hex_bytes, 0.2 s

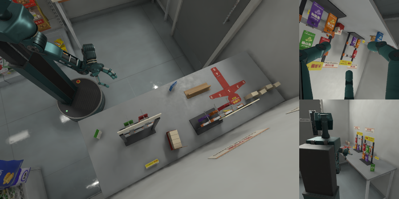R -194 978 499, 78 46 -43, 54 -15 83, 85, tips 0 -51 152, 44 26 153, -44 25 152. Base. Camera 1226, 6 94 35, 100 -7 0

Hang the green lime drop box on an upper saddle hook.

7AB6EF8D37E276E9966B8800800800800800800800800800800800800
